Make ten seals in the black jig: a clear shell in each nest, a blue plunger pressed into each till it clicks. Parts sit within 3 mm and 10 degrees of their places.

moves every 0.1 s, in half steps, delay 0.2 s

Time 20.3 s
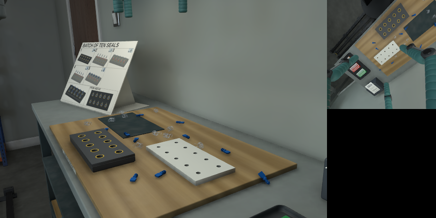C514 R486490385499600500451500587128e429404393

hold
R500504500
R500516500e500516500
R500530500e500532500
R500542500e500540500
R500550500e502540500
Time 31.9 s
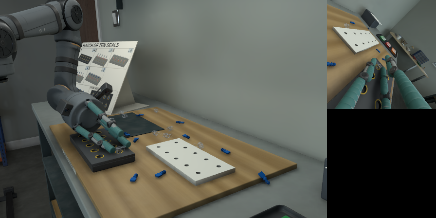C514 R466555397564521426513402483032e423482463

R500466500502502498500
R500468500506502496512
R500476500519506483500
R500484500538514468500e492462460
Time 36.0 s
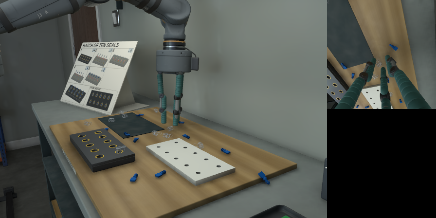C514 R498560447493599490561512578033e456470424

R500510498
R500508500
hold
R500502500
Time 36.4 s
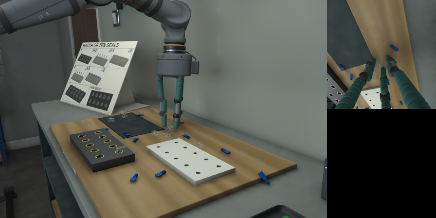C514 R498563446493599490561512578033e456471424

R500502500500500500492
hold
hold
hold
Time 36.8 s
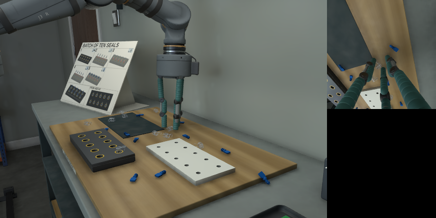C514 R498563447493599491561512578029e456471424

hold
hold
R500486500
R500472500
R500464500500498500500
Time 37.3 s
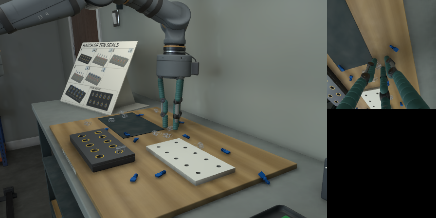C514 R498562447493599490561512578027e456470423

R498464498500494500500
R496466494498478500500
R491470488496456500500
R485482483494430500500e478482493
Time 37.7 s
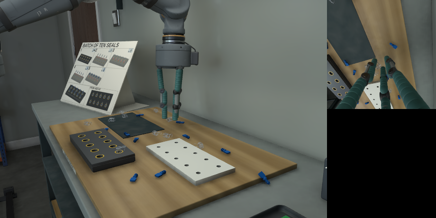C514 R498554446494599490555512583027e454465423

R481492475490410503500
R474496465484402503500
R470496462478398501500
R463496456470398504500
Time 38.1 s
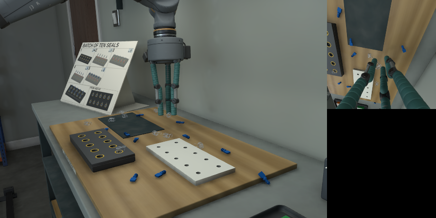C514 R494552440502598481496519598027e447460421

R461496450464402506500
R461496450460404508500
R461496450455406513500
R461496450449408519500
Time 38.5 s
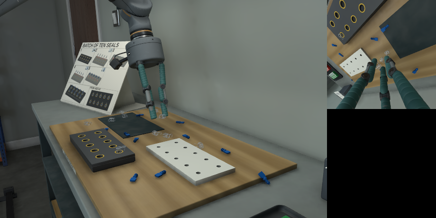C514 R486551430520592466430538560027e435452420

R461496452445412523500e463490514
R461498452441416525500e465496520
R461498448440420528500e472500528
R461498450436424532500e476502535
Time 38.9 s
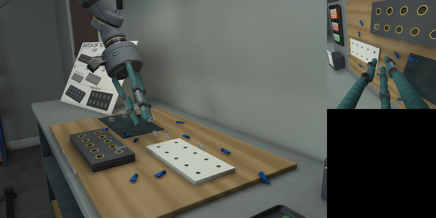C514 R477550419536579451407533485027e426449422

R461498450430428536500e478510541
R461498450426434538500
R461498450424438540500
R463498452422444543500
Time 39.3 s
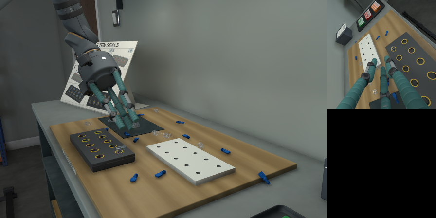C514 R469549408550561439429487430027e421450431

R463500452420448545500
R465500456421454551500
R472498462423460555500
R478498469431466554500
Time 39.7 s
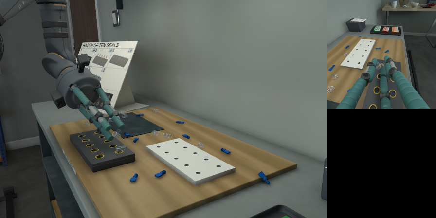C514 R461549397560540431475427436027e417460447

R483502477439472550500
R487510487458484535500
R494516492477492519500
R498520496490498509500
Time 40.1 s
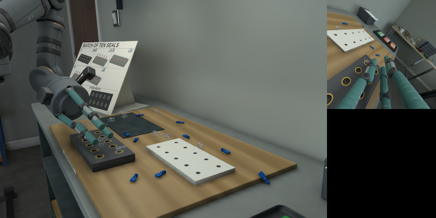C514 R457549392563529428515405475027e414470460

R500518498
R500510500
Re486482433
hold
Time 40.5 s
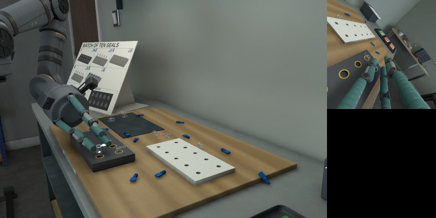C514 R457553392563528428519404479027e414475462

hold
R500502500
R500504498
R500506496
R502506496
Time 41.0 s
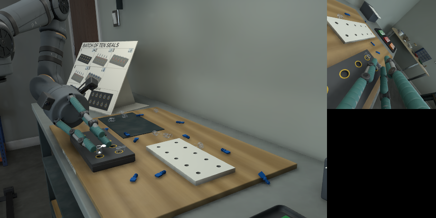C514 R457553392563529428519404479027e414475462

R502504498
R502504498
R500504500496500496500
R498506502490500493500
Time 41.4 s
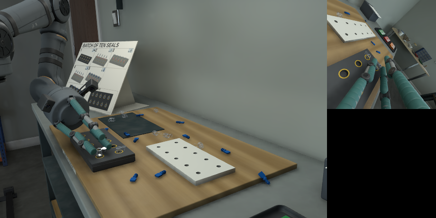C514 R457554391563529428519404479027e415477462

R498506504490500495500
R498504502494500498500
Re494490466
Re492484464
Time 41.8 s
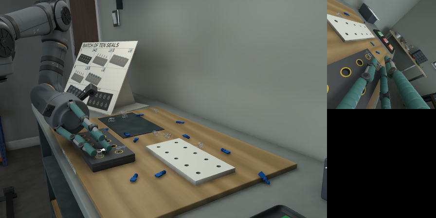C514 R457555392564521426515402485027e414484466

R500500500
R500500500500500500505
hold
hold
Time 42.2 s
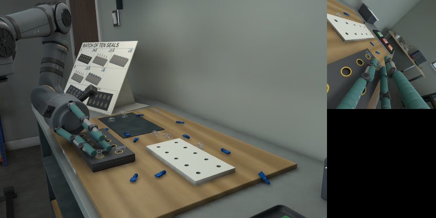C514 R457555391564521426515402485029e414484466

Re492484462
R500492500
R500478500
R500470500502500500500
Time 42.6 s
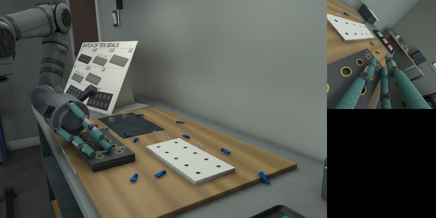C514 R457554391564521426515402485032e414483466

R500470502504502498500
R499476512515504489512
R496484526535510476500
R489492549556518467500
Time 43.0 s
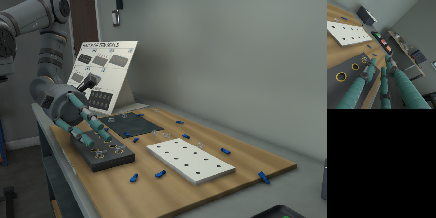C514 R457548393564524427512403479032e413474463

R486498577576528463500
R484500597586536465500
R484500607588542471500
R482502609585548475500
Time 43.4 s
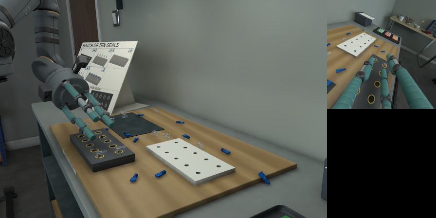C514 R454547408558547433480429433044e410454451

R482502611583554479500
R484502611581560485500
R484502611578564489500
R484504611574570496500
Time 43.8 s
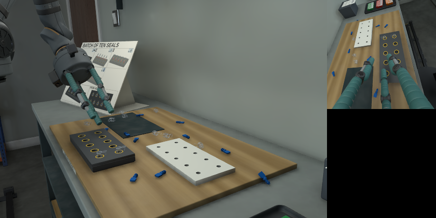C514 R450548432544576452441484421044e410441437

R484504611570574502500
R486504607566580506500
R486504601561584510500
R489508587551580511500
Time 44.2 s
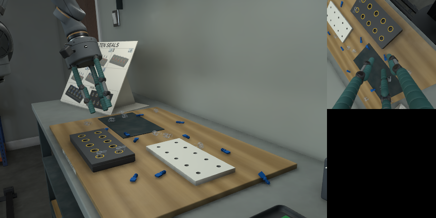C514 R446548456524594478407516466044e413439431

R494516562537570510500
R496524534523550509500
R499532514510526505500
R500534504
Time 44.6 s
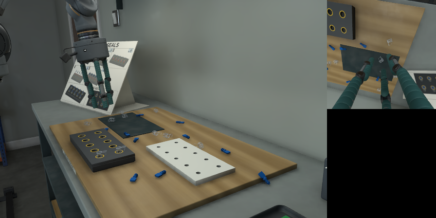C514 R444551470511599496403512521044e417441431

R500530502502502500500
R498520500
R500508498
R500502498
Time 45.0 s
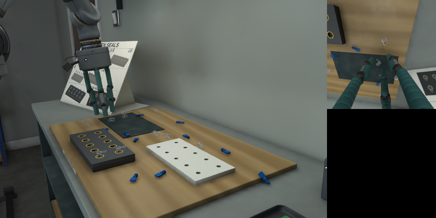C514 R443557471511599497404511526044e419443433

hold
hold
R500502500500498500489
R502506500
R504508498498498500500
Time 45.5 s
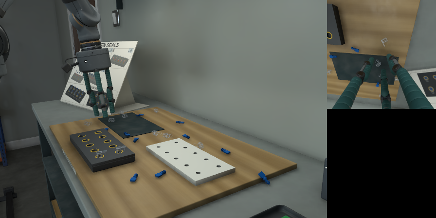C514 R443558471511599497404511525044e419444433

R506506498498498500500
R504508498
R502510500
R500510500
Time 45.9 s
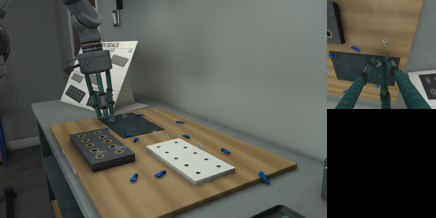C514 R444559470510599496403511524033e420445434

R500510500
R500510500
R500506500
R500502500
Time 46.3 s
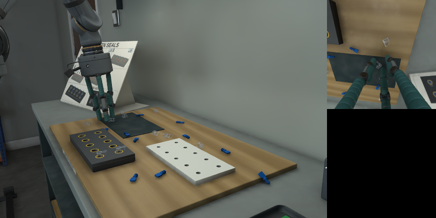C514 R444562470510599496403511524033e420446435

hold
R500500500500500500492
hold
hold
hold
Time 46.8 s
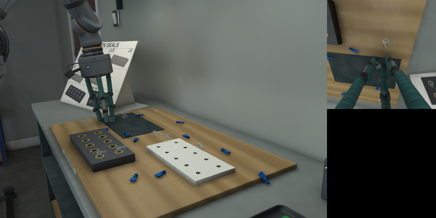C514 R444562470511599497403511524028e420446435

hold
hold
R500486500
R500472498
R500466498500498500500
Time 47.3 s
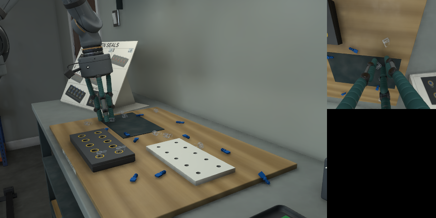C514 R444561470510599496403511524027e420445435

R500466496498492500500
R503468488490474497500
R506474474482452493500
R513484447465430492500
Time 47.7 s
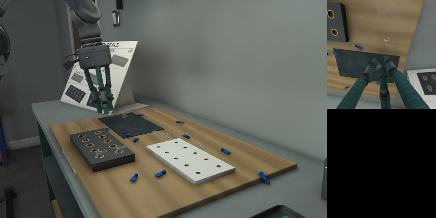C514 R445553469512599495402512514027e418441431

R520492425451416489500
R523496411439412492500
R522494403432414494500
R526494400424418500500
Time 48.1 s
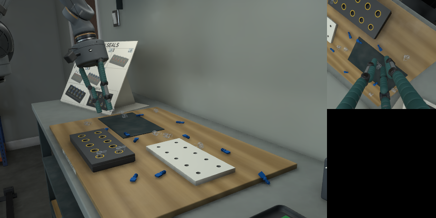C514 R449551454527593474413512452027e415440434

R526496400420424505500
R526496400416430511500
R524496398411436517500
R526496398407442523500e506568576
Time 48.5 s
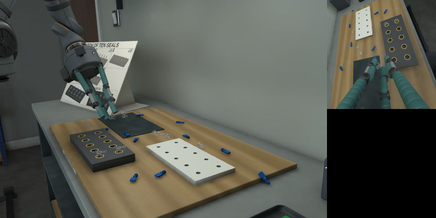C514 R455549432547571448455469416027e413444444

R526496402405448528500
R521498415412456533500
R514500435422466539500
R508508459446478529500
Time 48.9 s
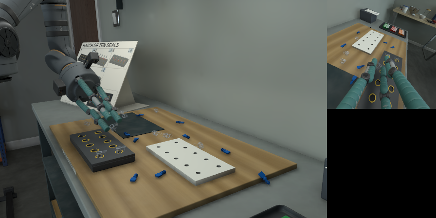C514 R460549411560540431498414449027e415460460

R505516478469488518500
R501518490486496509500
R500516498
R500510500
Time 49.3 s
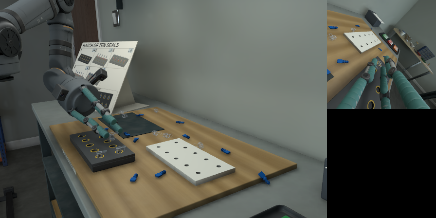C514 R462551405563529428516404475027e418471467

hold
hold
hold
R500502502
R500506502
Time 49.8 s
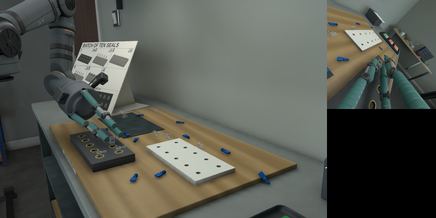C514 R462552405563530428517405475027e418472468

R500508500
R500506498
R502504498
R502504498498500500500
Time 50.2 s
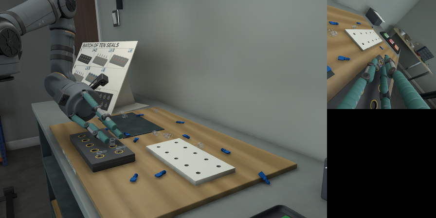C514 R462554406563530428517405475027e418473468

R500506498494500496500
R498506502490500493500
R496506504490500493500
hold
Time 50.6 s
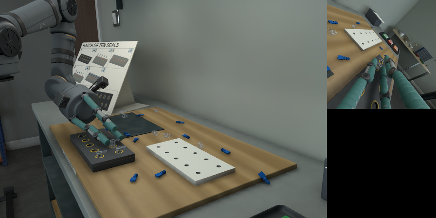C514 R462555406563525427514403479027e418478471

hold
hold
R500500500500500500505
hold
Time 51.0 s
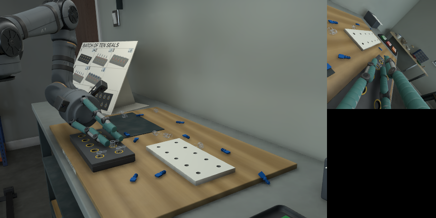C514 R461555406564522426512402482027e417481472

hold
hold
R500492500
R500478500
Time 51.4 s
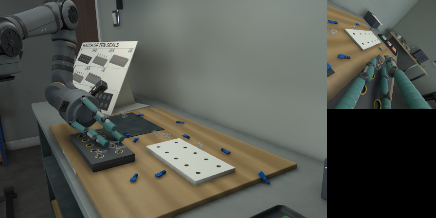C514 R461555406564522426512402482032e417481472

R500470500500500502500
R498472502502500502500
R495478510508500506512
R491488523517500515500e490428461
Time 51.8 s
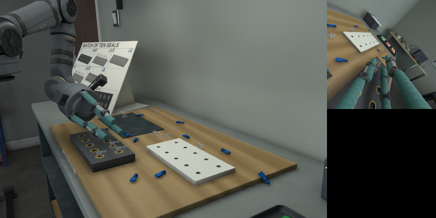C514 R461550406564523426513403481032e417474470

R486496533527502520500e488406431
R480500539541506522500e488402405
R478500543556520507500e494408398
R480500543571542482500e497430406
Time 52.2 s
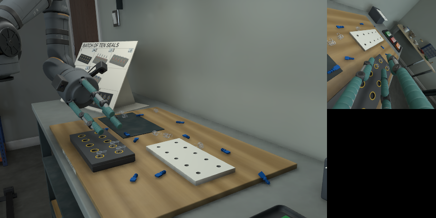C514 R458548413558546433525412461044e414455456

R482502541576560467500e499452420
R484502537572568464500e498466428
R486500533570576462500e501472444
R486502533566580464500e501478448
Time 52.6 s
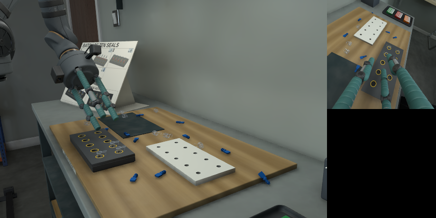C514 R454548422546570445486445418044e413443438

R486502533562584470500
R486502531561586474500
R486500531557588477500
R486500533553592481500
